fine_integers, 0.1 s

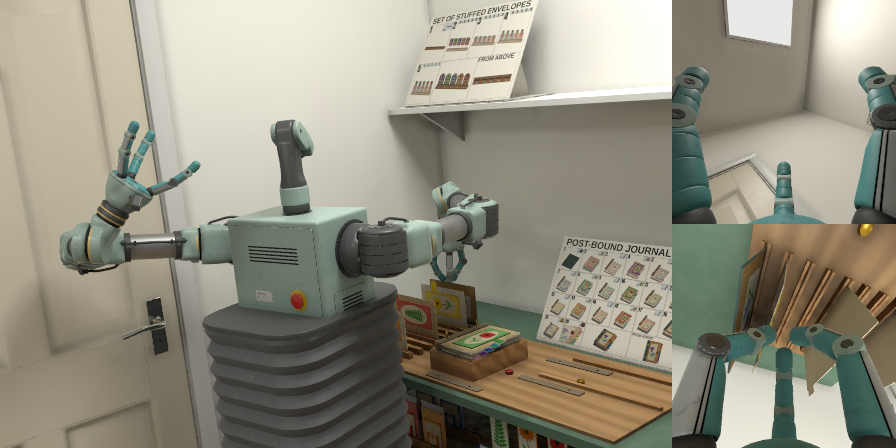R 613 6 179, 6 14 -99, -91 40 0, 16, tips 0 -17 145, 13 7 145, -13 8 145. L -262 80 680, 53 -39 75, 43 -64 -64, 142, tips 0 82 147, 71 -41 147, -71 -41 147. Base. Camera -1237 -1199 756, 74 64 -17, 64 -76 -11
61340,575,17910,-16427,25242,1262,1552,0,-1723,14526,1290,742,14467,-1305,773,14471,-26191,8037,67986,-5309,7715,-23358,14210,0,8201,14657,7108,-4107,14653,-7109,-4105,14652,0,0,0

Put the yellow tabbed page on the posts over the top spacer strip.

63204,2523,17164,-18295,23660,1294,2237,0,-1934,14668,1622,933,14675,-1687,987,14681,-26204,8055,67979,-5295,7727,-23355,14210,0,8202,14656,7109,-4108,14652,-7109,-4106,14652,0,-1,3
